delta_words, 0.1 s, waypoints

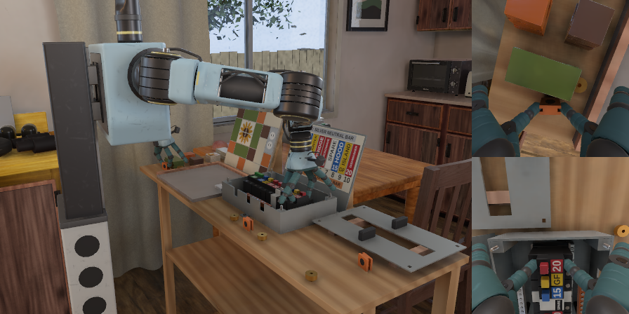R 187 420 1103, 7 99 -11, -87 1 -50, 112, tips 19 -92 115, 19 92 115, -19 27 130, -19 -27 131. L -286 468 1663, 14 98 16, 74 0 -67, 112, tips 19 92 115, 19 -91 116, -19 -22 130, -19 22 131. Base. Camera 497, 0 26 96, 100 2 0

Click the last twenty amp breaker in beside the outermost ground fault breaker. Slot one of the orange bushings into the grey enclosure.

R left 1 down 13 near 2 tipaway 0t500500499i500501499m500482496r500517496 L right 1 tipaway 0t500500500i500499499m500518494r500482494 B500500500
